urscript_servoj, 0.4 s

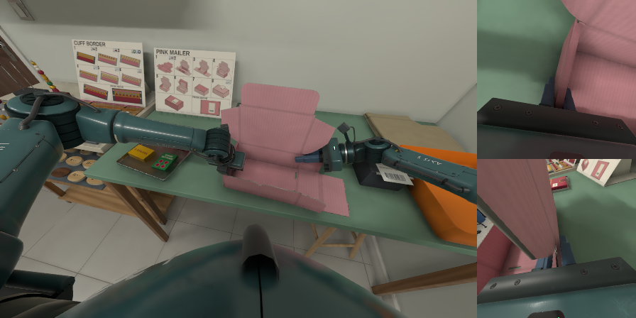R joints 68 56 -87 83 -26 47 -94, 523 -165 62, 18 91 -38, 98 -18 2, 16. L joints 89 29 -108 107 -123 65 -100, 492 67 19, 44 -8 -90, -17 -99 1, 10. Torso joints 330. Base. Head 5 46. Camera 109 7 460, 69 6 -72, 9 -100 0
servoj([1.1831, 0.9708, -1.5265, 1.4490, -0.4557, 0.8279, -1.6430]) # right
rq_move(219) # right
servoj([1.5589, 0.5052, -1.8831, 1.8761, -2.1514, 1.1402, -1.7483]) # left
rq_move(232) # left
set_torso([0.330])
set_base([0.000, 0.000, 0.0000])
set_head([0.0906, 0.7998])

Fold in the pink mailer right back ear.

servoj([1.2574, 1.0625, -1.5925, 1.4911, -0.5840, 0.8699, -1.5423]) # right
rq_move(157) # right
servoj([1.5575, 0.5034, -1.8854, 1.8834, -2.1698, 1.1473, -1.7289]) # left
rq_move(255) # left
set_base([0.000, 0.000, 0.0003])
